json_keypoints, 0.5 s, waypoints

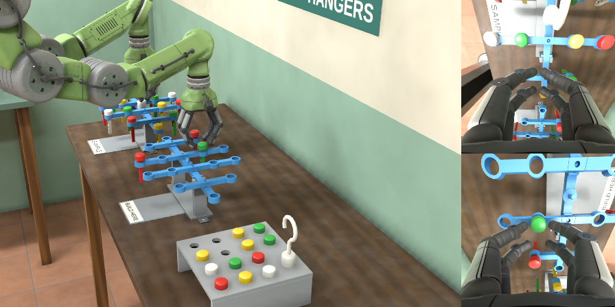R 549 42 964, 0 0 -100, -100 -1 0, 32, tips 18 -23 147, 18 25 146, -18 20 145, -18 -20 145. L 471 330 1010, -1 0 -100, 100 1 -1, 3, tips 18 9 147, 18 -9 147, -18 -10 147, -18 10 147. Base. Camera 76 -1335 1584, 34 84 -41, 93 -38 0
{"right": {"points": [549.2, 42.6, 1083.6, 574.9, 42.5, 963.5, 522.9, 42.2, 963.7], "thumb": [18.2, -23.3, 146.7], "index": [18.4, 24.6, 146.4], "middle": [-18.4, 20.1, 145.5], "ring": [-18.4, -19.7, 145.1]}, "left": {"points": [471.4, 329.6, 1129.6, 482.1, 329.8, 1009.6, 459.3, 329.6, 1009.7], "thumb": [18.4, 9.4, 146.6], "index": [18.4, -9.3, 146.9], "middle": [-18.4, -9.6, 146.5], "ring": [-18.4, 9.8, 146.6]}, "base": [0.0, 0.0, 0.000]}

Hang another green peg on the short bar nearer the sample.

{"right": {"points": [549.2, 41.8, 1094.3, 574.2, 41.8, 974.3, 523.5, 41.5, 974.4], "thumb": [18.2, -23.7, 146.7], "index": [18.4, 23.6, 146.4], "middle": [-18.4, 22.5, 146.1], "ring": [-18.4, -22.9, 146.9]}, "left": {"points": [471.3, 329.3, 1129.7, 482.0, 329.6, 1009.6, 459.3, 329.4, 1009.8], "index": [18.4, -9.2, 146.9], "middle": [-18.4, -9.5, 146.6], "ring": [-18.4, 9.5, 146.7]}, "base": [-0.1, 0.0, 0.000]}
